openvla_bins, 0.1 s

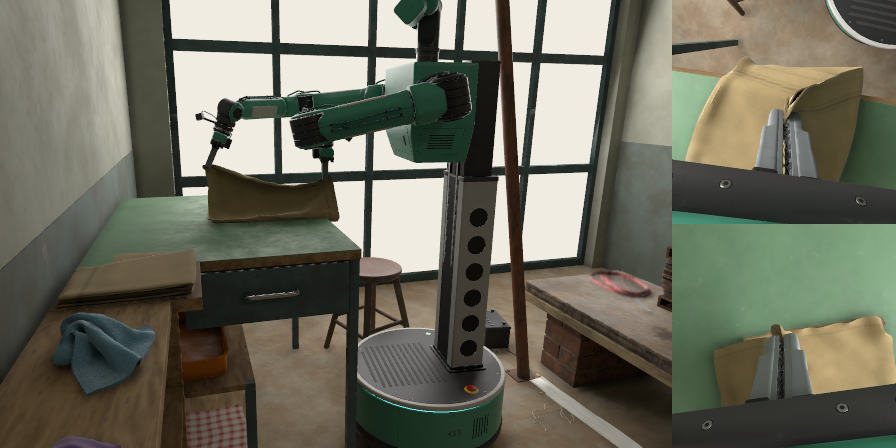R -460 -218 1785, -41 90 15, -23 -25 94, 3. L -42 -177 1842, -1 90 44, 19 44 -88, 3. Base. Camera 1225, 1 -97 -25

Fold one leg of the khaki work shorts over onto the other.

126 129 138 129 129 127 11 126 129 135 127 130 128 0 128 128 128
